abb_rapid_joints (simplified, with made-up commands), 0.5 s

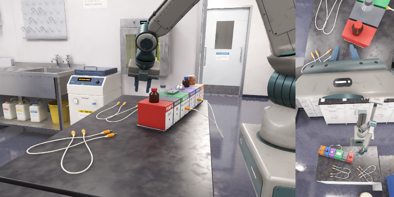R joints -37 24 -46 115 -21 33 91, 542 -115 1042, 22 -49 -84, -97 -23 -11, 32. Torso joints 544. Base. Camera 319 667 1203, 24 -94 -24, -97 -25 1
MoveAbsJ [-36.9,23.9,-45.8,115.4,-21.5,33.4,90.9], v10, fine, tool0;
g_MoveTo 32.4;
Set_torso [543.8];
Set_base [0.0,0.0,0.0];

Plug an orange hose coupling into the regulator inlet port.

MoveAbsJ [-36.6,48.4,-43.8,89.6,-11.3,56.8,105.8], v300, fine, tool0;
Set_base [-0.2,0.0,0.0];
